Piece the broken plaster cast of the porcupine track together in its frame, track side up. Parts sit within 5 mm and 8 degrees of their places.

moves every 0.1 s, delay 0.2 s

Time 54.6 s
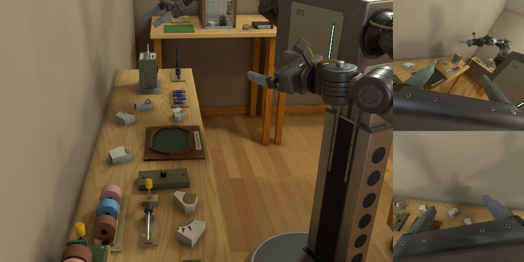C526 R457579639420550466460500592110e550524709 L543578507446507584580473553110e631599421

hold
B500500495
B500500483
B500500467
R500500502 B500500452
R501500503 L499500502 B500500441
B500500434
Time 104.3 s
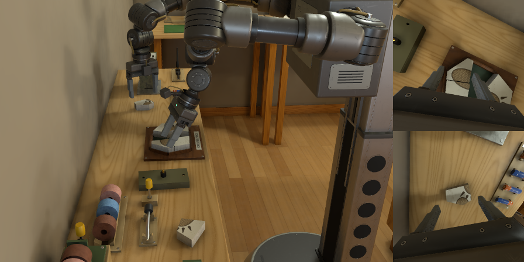C526 R450647635500600500584500555089e501556662 L476648544454588486470500596070e505551505

L509495447500486500500e507479476
L510499444499485500500e507488471
L511500443500484500500e508495466
L511501443500484500500
L511499444500484500500
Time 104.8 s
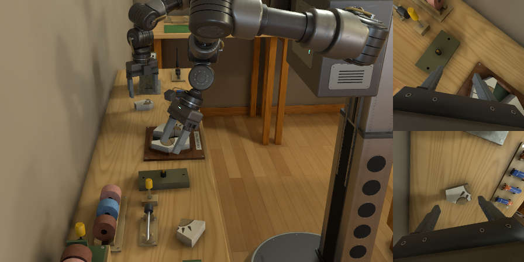C526 R450647635500600500584500555089e501556662 L480644518458587475448500586070e508543490

L511499444500484499500
L511500444500484499500
L511500443499484500500e518498461
L512500443499485500500e519498465
L511500445500485500500
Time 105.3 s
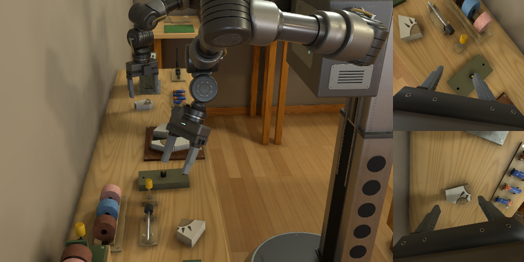C526 R450647635500600500584500555089e501556662 L485644489467588465427500568070e515543469

L511500444500484500500
L512500444500484500500e525507463
L512499445499484500500
L511499448499486500500
L509500454500487500500
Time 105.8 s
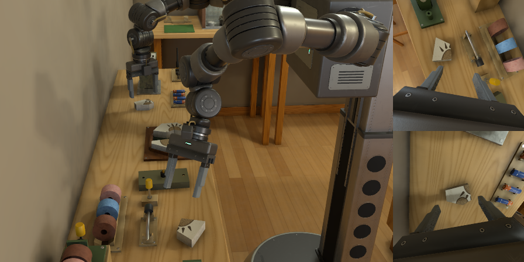C526 R450647635500600500584500555089e501556662 L491644461478588457411500545070e527544450

L507504464500490500500
L505508476500493500500
L503509488
L501507497
L500504500
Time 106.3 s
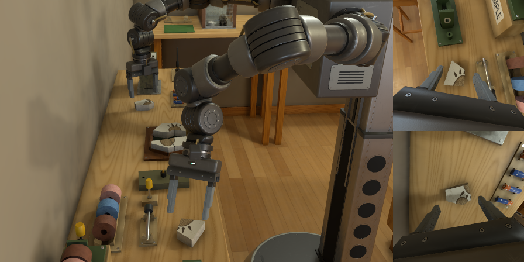C526 R450647635500600500584500555089e501556662 L493647444485588454405500531070e534548442

hold
L500500500
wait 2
L500507500
L500514500
L500518500
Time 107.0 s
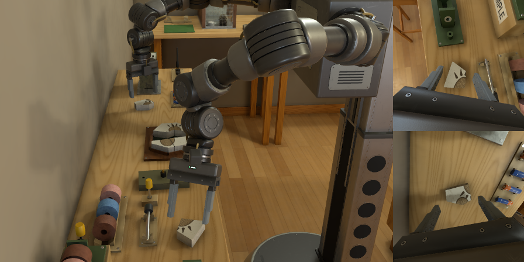C526 R450647635500600500584500555089e501556662 L493648444485588454405500531070e534549442

L500516500500499500500e498517499
L500512500
L500508500
L500504500
hold
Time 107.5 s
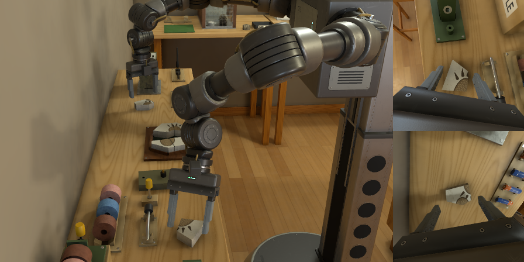C526 R450647635500600500584500555089e501556662 L493656444485588454405500531070e533555442

L501501500
L501501500500500500460
L500500500500500500460
L500499500500500500460
L500499500500500500460
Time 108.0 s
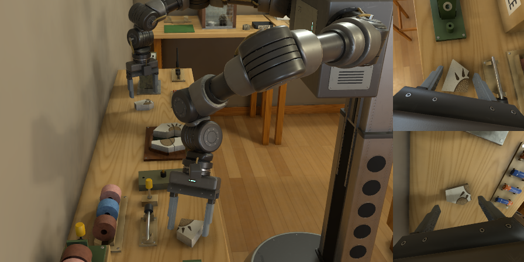C526 R450647635500600500584500555089e501556662 L493657444485588454405500531070e533556442

L500500500500500500460
L500500500500500500490
L500498500500500500490
L500487500500500500490
L500474502500501500500
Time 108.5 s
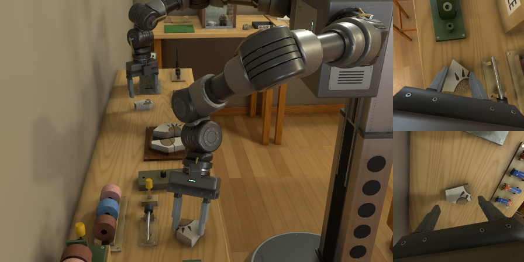C526 R450647635500600500584500555089e501556662 L493656444485588454405500531049e533556442

L498462508500505500500
L496458515500510500500
L494469523500515500500
L492486527499518500500
L490497530500520500500
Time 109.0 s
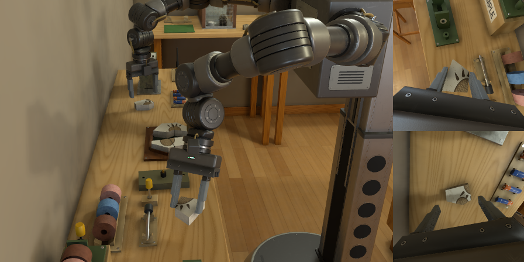C526 R450647635500600500584500555089e501556662 L492641450479588456409500542049e536546441

L490500530500520500500e494496506
L491500530500520500500e494497506
L492500531500521500500e495498505
L492500532500521500500
L491499532500520500500
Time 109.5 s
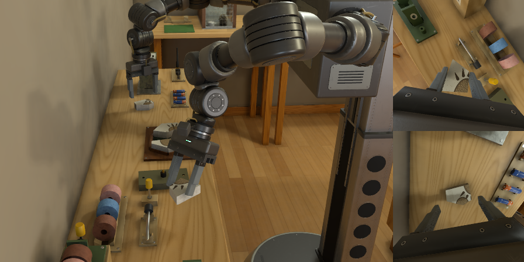C526 R450647635500600500584500555089e501556662 L488640463467587464427500568049e533545443

L491500532501520500500
L492500531501520500500
L493500531500520500500
L493499531500520500500
L492499531500520500500e496501504
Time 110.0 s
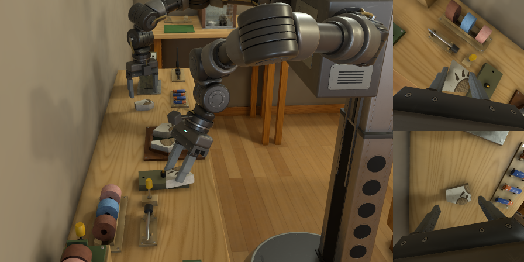C526 R450647635500600500584500555089e501556662 L484640481456588480459500591049e530546446

L492500531501520500500e497501503
L493500532501521500500
L493499532500521500500
L493499531500520500500
L493500532500520500500
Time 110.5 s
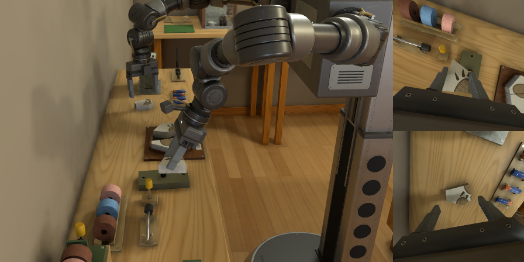C526 R450647635500600500584500555089e501556662 L480640497452588497494500600049e528547448

L494500532501520500500
L494500532501521500500
L494499531501521500500e494502507
L494499531500520501500
L494499532500520501500
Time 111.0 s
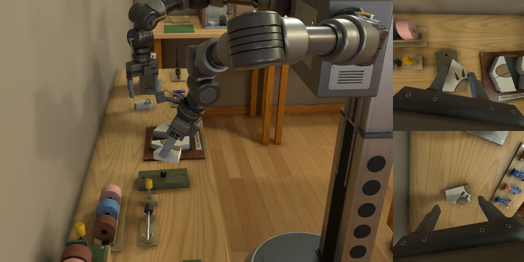C526 R450647635500600500584500555089e501556662 L477640513454588514529500596049e525550451

L495500532500520500500
L495499532501521500500
L495499531501520500500
L495499531500520500500
L495499531500520500500
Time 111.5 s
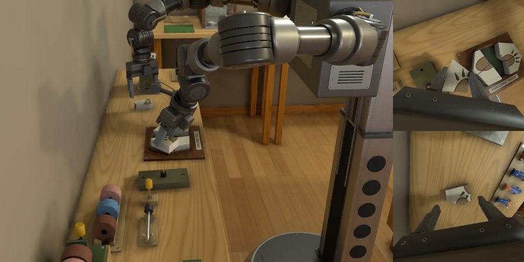C526 R450647635500600500584500555089e501556662 L474640529461587529561500579049e521551457

L495500531500520500500e489500517
L495500530500520500500e488500520
L495499530500520500500e488500521
L496499530501520500500e488500523
L496499530500520500500
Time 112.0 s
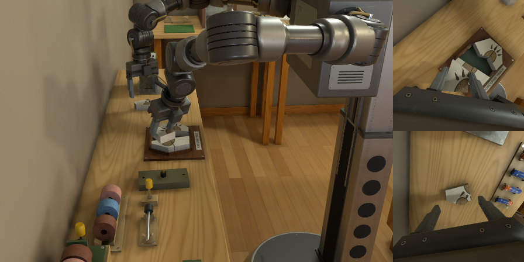C526 R450647635500600500584500555089e501556662 L472640545474588541585500553049e515552466

L496500530500520500500
L496500530500520500500
L496502527500519500500
L497509520500514500500
L498516513501508500500
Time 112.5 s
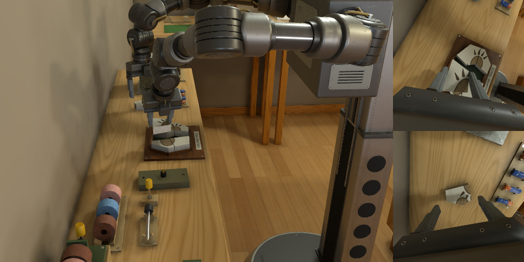C526 R450647635500600500584500555089e501556662 L470640560490588547598500521049e509552480

L500516506501504501500
L500511501500501501500
hold
L500502499
L500500500
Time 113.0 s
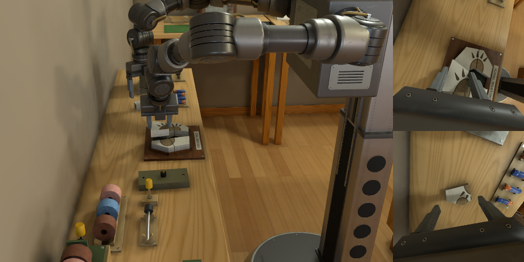C526 R450647635500600500584500555089e501556662 L470646563493587548599500513049e508557484

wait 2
L500500499
L500501499
L500502499
L500504499
L500505499
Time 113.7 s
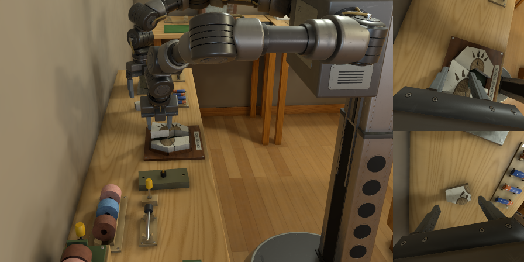C526 R450647635500600500584500555089e501556662 L470647563493588548599500513049e508557484

L500505500
L500505500
L500506500
L501506500
L501505500
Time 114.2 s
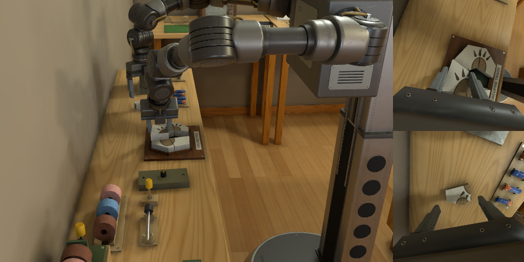C526 R450647635500600500584500555089e501556662 L469650563493588548599500513049e507559485

L501505500
L501505500
L501506500
L501506500
L500504500
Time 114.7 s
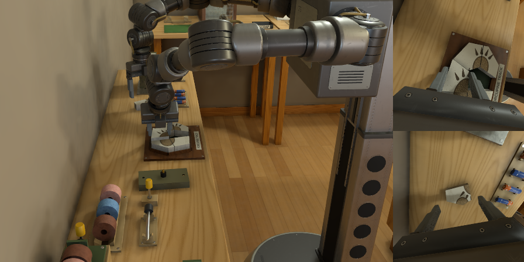C526 R450647635500600500584500555089e501556662 L470653563493587548599500513049e507561485

L500502500
L500501500500500500510
L500501500500500500509
hold
hold
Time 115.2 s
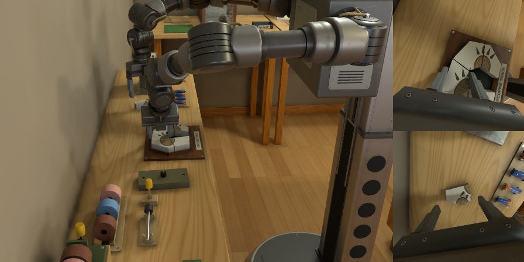C526 R450647635500600500584500555089e501556662 L470654563493588548599500514056e507562485

hold
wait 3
L500487500500500500540
L501473499500500500540
L504459496500499500540
L510453492500497500540
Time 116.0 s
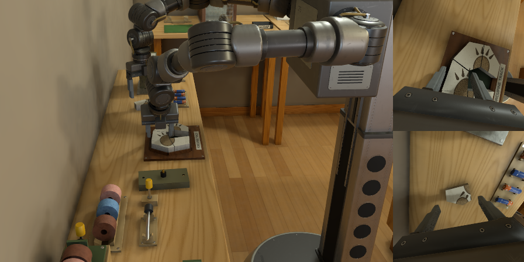C526 R450647635500600500584500555089e501556662 L470650563493588548599500513063e507559484

L520455484500495500532e514467474
L529464477500493500500e519470465
L537478471501490500500e523481458
L541489467501489500500e525490456
L544497465501489499500
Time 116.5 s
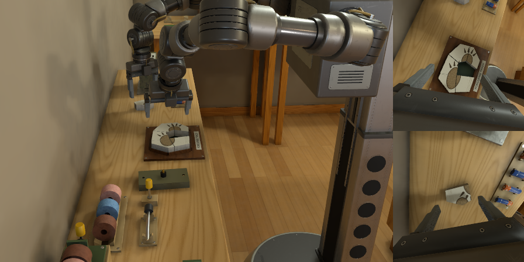C526 R450647635500600500584500555089e501556662 L480631554488587547597501524110e515545470

L543499465500489499500
L542501467500489499500
L540501469500490500500
L532501475500492500500
L523500481500494500500
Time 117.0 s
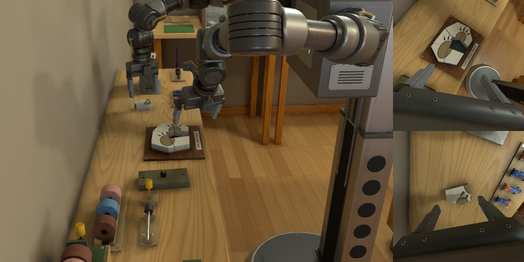C526 R450647635500600500584500555089e501556662 L502630536479587545591500542110e528544449

L514500489500496500500e510498491
L508500494500498499500e506497495
L503500498500499499500
hold
hold
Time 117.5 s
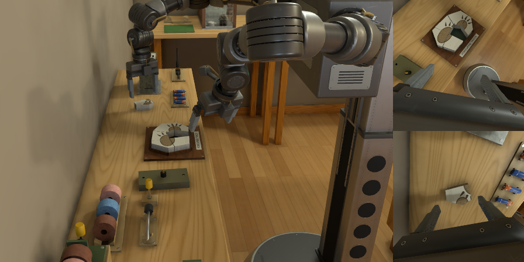C526 R450647635500600500584500555089e501556662 L509630530476587544587500548110e533544443

R500509500 L500500500
R500517500
R500520500
R500517500
R500513500
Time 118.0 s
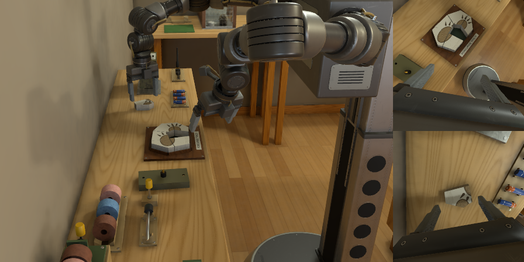C526 R450651635500600500584500555089e501559661 L509630530476587544587500549110e533544444

R500508500
R501504500
R500502500
R500501500
hold
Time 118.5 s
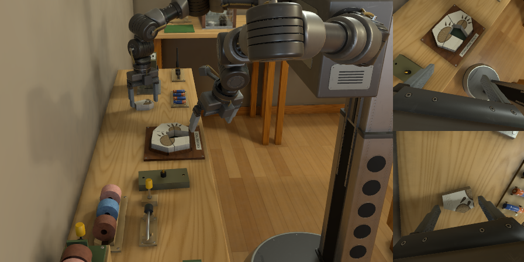C526 R450656635500600500584500555089e500563661 L509630530476587544587500548110e533544444

R500500500500499500460
R500499500500500500460
R500499500500500500460
R500499500500500500460
R500500500500500500490
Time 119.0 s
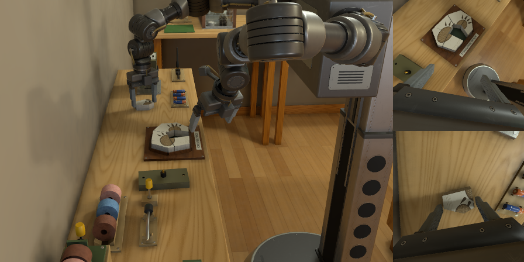C526 R450656635500600500584500555069e500563660 L509630530476587544587500548110e533544444

R500500500500500500490
R500498500500500500490
R501488500
R501476499500499500500
R503468495500494500500
R505468490500489500500
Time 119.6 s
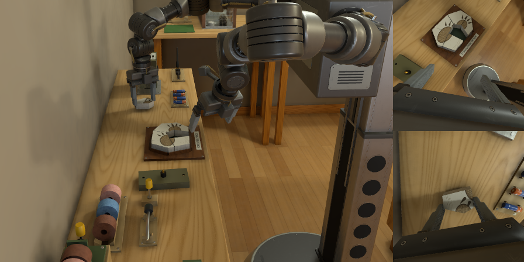C526 R450652635500600500583500555068e500560661 L508630530476587544587500548110e533544444

R508478486500484500500
R509491484500482500500e501487497
R509499484500481500500
R508501484500480500500
R509500483500480500500
